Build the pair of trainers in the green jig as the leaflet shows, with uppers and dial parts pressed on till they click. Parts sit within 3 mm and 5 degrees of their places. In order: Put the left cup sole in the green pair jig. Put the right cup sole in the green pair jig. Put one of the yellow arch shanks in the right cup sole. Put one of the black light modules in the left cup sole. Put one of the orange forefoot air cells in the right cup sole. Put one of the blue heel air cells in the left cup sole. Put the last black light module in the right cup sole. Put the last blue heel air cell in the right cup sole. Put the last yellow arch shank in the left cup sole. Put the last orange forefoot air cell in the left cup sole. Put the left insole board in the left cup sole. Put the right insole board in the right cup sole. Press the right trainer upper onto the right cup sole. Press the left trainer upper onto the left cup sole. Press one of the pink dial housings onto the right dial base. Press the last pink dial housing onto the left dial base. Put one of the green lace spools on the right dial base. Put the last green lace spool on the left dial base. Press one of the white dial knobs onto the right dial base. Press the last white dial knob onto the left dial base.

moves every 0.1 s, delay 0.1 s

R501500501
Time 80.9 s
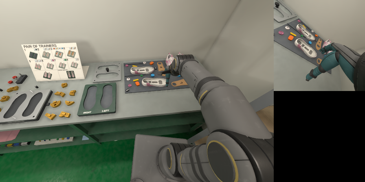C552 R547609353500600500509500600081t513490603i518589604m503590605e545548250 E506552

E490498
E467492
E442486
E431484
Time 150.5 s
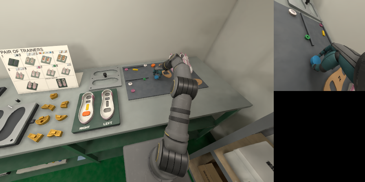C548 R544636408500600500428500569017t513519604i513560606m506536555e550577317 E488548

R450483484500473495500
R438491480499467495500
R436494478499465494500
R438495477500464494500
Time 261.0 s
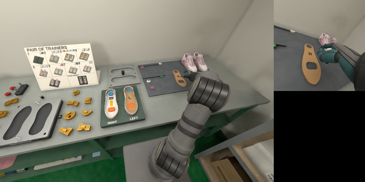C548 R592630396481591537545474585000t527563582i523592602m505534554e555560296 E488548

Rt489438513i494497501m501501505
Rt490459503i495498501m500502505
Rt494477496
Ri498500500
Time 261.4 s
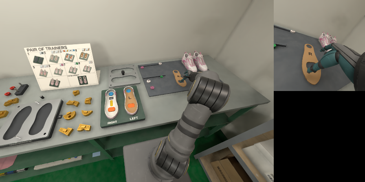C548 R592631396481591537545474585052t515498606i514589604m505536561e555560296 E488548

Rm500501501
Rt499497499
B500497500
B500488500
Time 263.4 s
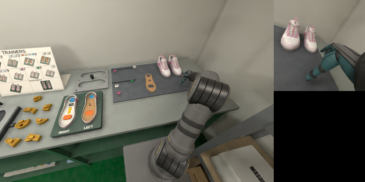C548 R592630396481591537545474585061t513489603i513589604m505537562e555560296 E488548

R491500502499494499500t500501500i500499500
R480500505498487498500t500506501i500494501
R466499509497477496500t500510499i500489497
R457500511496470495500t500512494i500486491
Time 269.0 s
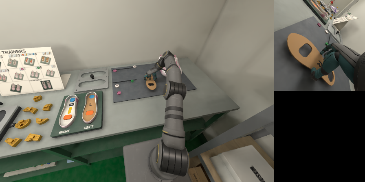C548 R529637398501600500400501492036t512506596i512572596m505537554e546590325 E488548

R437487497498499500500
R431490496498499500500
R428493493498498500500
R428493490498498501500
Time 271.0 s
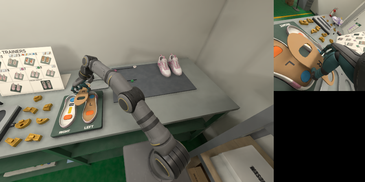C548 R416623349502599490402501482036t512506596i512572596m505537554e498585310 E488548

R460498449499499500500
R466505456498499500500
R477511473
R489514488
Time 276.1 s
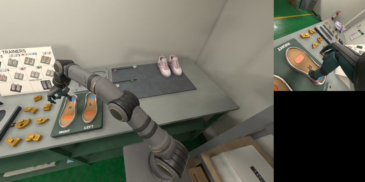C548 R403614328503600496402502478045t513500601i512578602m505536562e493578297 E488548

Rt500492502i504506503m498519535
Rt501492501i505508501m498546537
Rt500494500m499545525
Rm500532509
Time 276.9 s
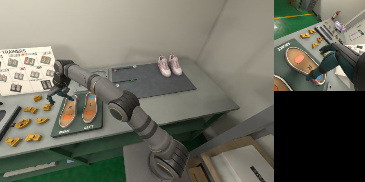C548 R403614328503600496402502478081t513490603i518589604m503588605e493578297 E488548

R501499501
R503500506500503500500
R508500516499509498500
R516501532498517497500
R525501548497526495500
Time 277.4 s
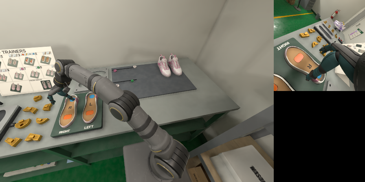C548 R404614330503600496402502482081t513490603i518589604m503590605e493577298 E488548

R536501563496535494500
R547501576495544494500e518499519
R560501586494552495500e523498522
R573499594495558497500e526498523
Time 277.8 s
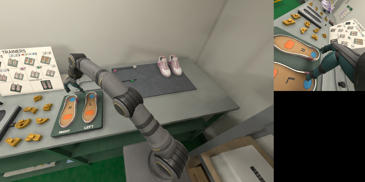C548 R416615350507599489403509521081t513490603i518589604m503590605e497577302 E488548

R587498598496564499500e528498522
R601495599498568501500e531499521
R615493597500571504500e534498520
R626490590503572506500e536498518
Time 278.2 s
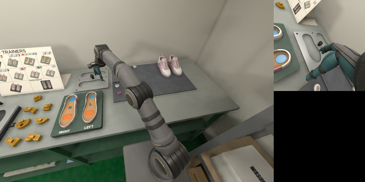C548 R444614385497598480445515582081t513490603i518589604m503590605e507577310 E488548

R635487580506572508500e538498515
R640484568509570510500e538498512
R641482555513566510500e537498509
R638481541515561509500e535498506
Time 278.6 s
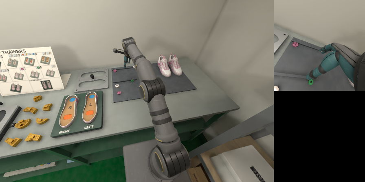C548 R490611415476597498528509595081t513490603i518589604m503590605e521577317 E488548

R630480528517555508500e533498504
R618480517517549507500e530499502
R603481508516541506500e525499500
R586483502515533505500e520499499
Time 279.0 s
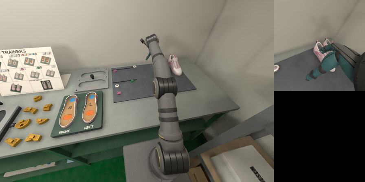C548 R537604428476591534584502555081t513490603i518589604m503590605e533577319 E488548

R566486498512525503500e515499498
R544491497508517501500e511499499
R524495498504509500500e506500500
R509498500502504500500
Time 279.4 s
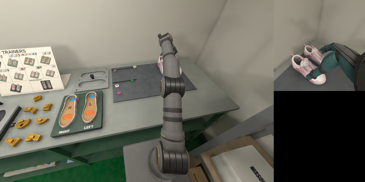C548 R564598429487583555598500522081t513490603i518589604m503590605e540576318 E488548

hold
hold
hold
hold
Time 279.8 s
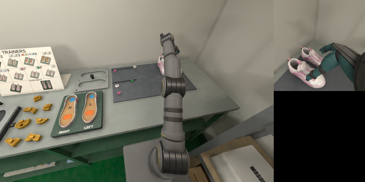C548 R565598429488582556598500520081t513490603i518589604m503590605e540576318 E488548

hold
hold
R500500499
hold
hold
R500500500
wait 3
R500502501t500502501i500497501m500497500
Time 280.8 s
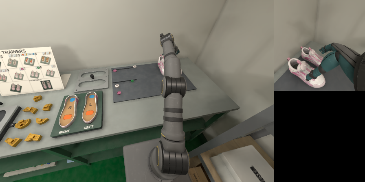C548 R565598429488582556598500520081t513490603i518589604m503590605e540576318 E488548

R500512504t500500501i499500500m500499500
R500524507
R500532509i500501500
R500534510
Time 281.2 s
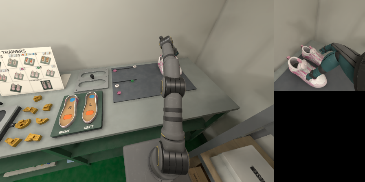C548 R565605431488582556598500520081t513491603i517589604m503588605e539578319 E488548

R499535510
R499535510t500500501i500499500
R499535510
R500533509
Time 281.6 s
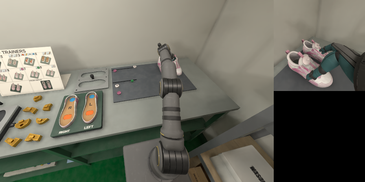C548 R565616434488582556598500520081t513490603i518587605m503588605e539581322 E488548

R500522506
hold
R501502500
R501500500
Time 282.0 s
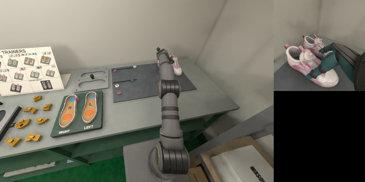C548 R565623436488582556598500520081t513491604i518584606m503588605e539585324 E488548

hold
hold
R500507502
R499514505
R499519507
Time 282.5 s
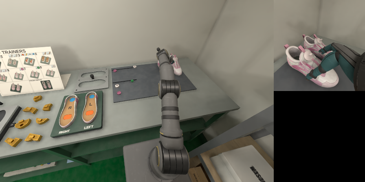C548 R565624436488582556598500520081t513491604i518584606m503588605e539586324 E488548

R499520508
R500520508
R500519507
R500513505
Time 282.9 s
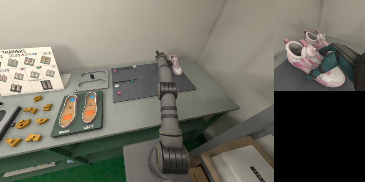C548 R564631439488582556598500520081t513491604i518584606m503588605e539592327 E488548

hold
hold
Rt500506501i500501500m500497500
Rt500508501i500498500m500495500
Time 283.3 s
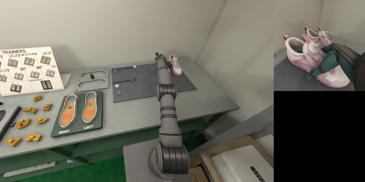C548 R564635440488582556598500520081t513491604i518584606m503588605e539596328 E488548

Rm500495500
Rt500505500m500495500
Rt500504500i500497499m500495500
Rt500504500m500495500
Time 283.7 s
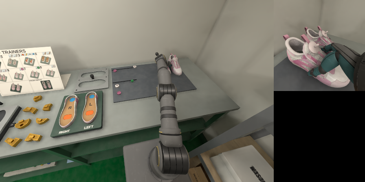C548 R564635440488582556598500520070t513499605i518582606m503582605e539596328 E488548

Rt500505500i500497500m500495500
Rt500505500i500495500m500495500
Rt500499500i500495500m500500501
Rt500499500
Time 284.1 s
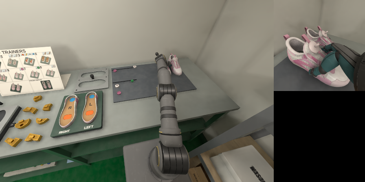C548 R564635440488582556598500520063t513502604i517577605m503579605e539596328 E488548

Rt500508500m500498500
Rt501523499i500490500m500492499
Rt502535495i500481499m500488498
Rt502536494i500478499m500487499
Rt502536493i499476498m500485499
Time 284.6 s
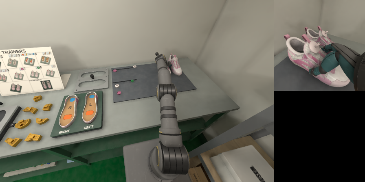C548 R564635440488582556598500520060t513505605i518575605m503578605e539596328 E488548

hold
Rm500485498
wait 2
R500496500
R500490500
R500479499
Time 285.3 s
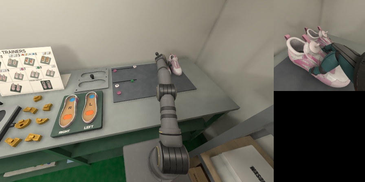C548 R564634440488582556598500520059t513505605i517575605m503578605e539596328 E488548

R500472497
R500477497
R500487498
hold
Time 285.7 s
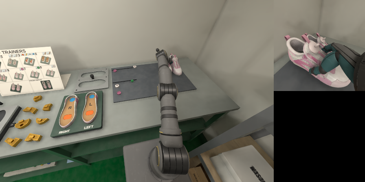C548 R564626440488582556598500520059t513505605i517575605m503578605e539594328 E488548

hold
hold
B500501500
B500509500
B500524500
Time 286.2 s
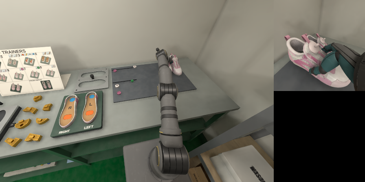C548 R564626439488582556598500520059t513505605i517575605m503578605e538594327 E488548

B500539500
B500547500
R499499500 B500546500
Rt501536492 B500537500
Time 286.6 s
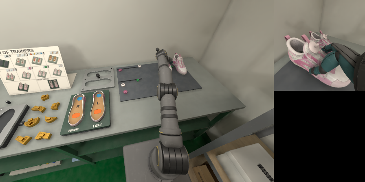C548 R564626439488582556598500520059t513505605i517575605m503578605e537594327 E488548

B500522500
hold
hold
R501500500500499500500
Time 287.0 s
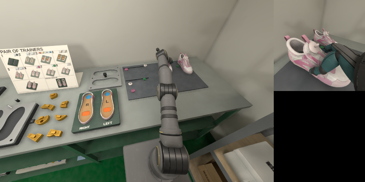C548 R565626440489582556598500520059t512505605i517575605m503578605e540594328 E488548

hold
hold
hold
R489499499
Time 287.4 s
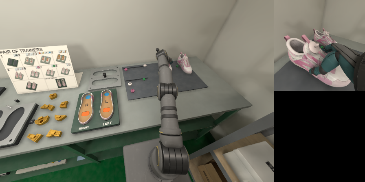C548 R564626440488582556598500521059t512505604i517575605m503578605e539593327 E488548

R475498498
R455496497
R440495495
R430494493
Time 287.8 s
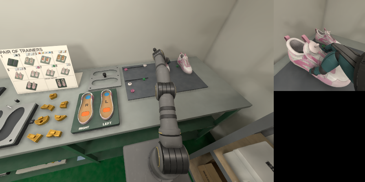C548 R556626439488582556598500521059t512505604i517575605m503578605e535591327 E488548

R428495491
R428495488
R429495484
R430494480
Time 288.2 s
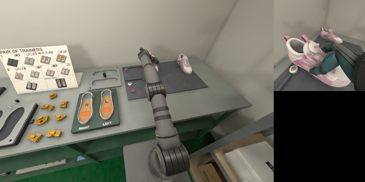C548 R528624435488582556598500521059t512505604i517575605m503578605e521589324 E488548

R431494477
R432495474
R433495472
R435495468
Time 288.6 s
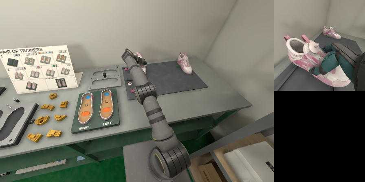C548 R506622428488582556598500521059t512505604i517575605m503578605e512588320 E488548

R436494465
R439494461
R440494459
R443495456
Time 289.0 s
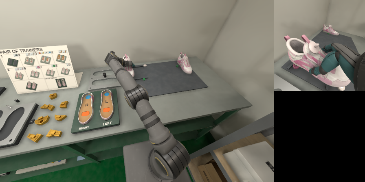C548 R480620414488582556598500521059t512505604i517575605m503578605e500587312 E488548

R445495453
R448495450
R450495448499501500500
R452495446
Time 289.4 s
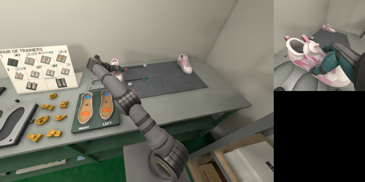C548 R460618397488582556598500521059t512505604i517575605m503578605e492586304 E488548

R455495443
R458495441
R461494439
R464495438
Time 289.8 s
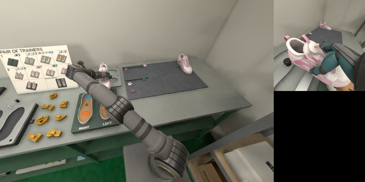C548 R445617379489582556598500520059t512505604i517575605m503578605e487586297 E488548

R467495436
R471495434
R474495434
R477500438e492500477
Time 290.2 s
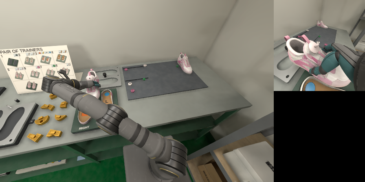C548 R431615353489582556598500520059t512505604i517575605m503578605e482585285 E488548

R481506447e493503481
R488513466e495503488
R495516484500500500500e498502494
R500512496
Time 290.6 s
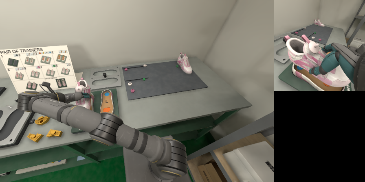C548 R425617336489582556598500520059t512505604i517575605m503578605e480585280 E488548

hold
hold
hold
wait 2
R501499501
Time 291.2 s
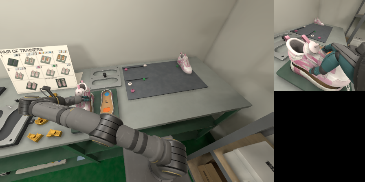C548 R425620335489582556598500520059t512505604i517575605m503578605e480585279 E488548

R501499502
hold
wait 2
R500504500501500501500t503540491i500475497m501484499
R500509500503501502500t503542489i500472496m501483498
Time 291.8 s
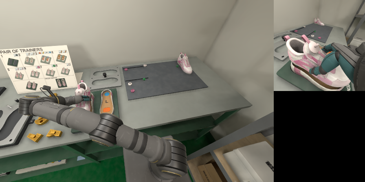C548 R425620336489582556598500520059t512505604i517575605m503578605e480585280 E488548

R500512500t503543488
R501512500
R501512500
R501511500m500482498
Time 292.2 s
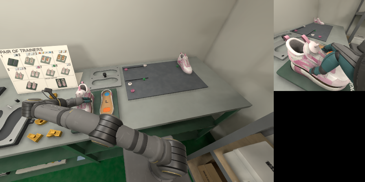C548 R424624336488580559598501519059t512505605i518575605m504578606e480585279 E488548

R500510500
R501509501
R501508501
R501507502
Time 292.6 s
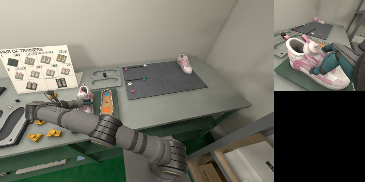C548 R424627336488580559598501519059t512505605i518575605m503578606e480585279 E488548

R500507502
R500509503
R500510503
R500512504
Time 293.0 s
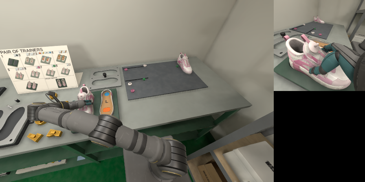C548 R424629336488580559598501519059t513505604i518575605m504578606e479586279 E488548

R500513504
R499513504
hold
Rt502544488m499483498
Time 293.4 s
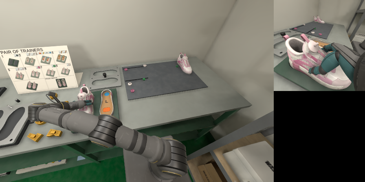C548 R424629336488579559598501519059t514505604i519575605m504578605e478586280 E488548

hold
hold
R500513505
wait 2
R499514505
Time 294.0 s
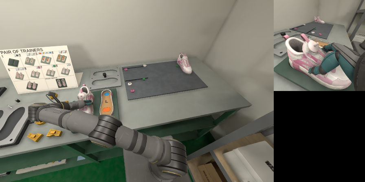C548 R424630336488579560598501519059t514505604i519575605m504578605e478586280 E488548

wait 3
R500508504
R500503503
R500498502
R501494501499500500500
R501494500
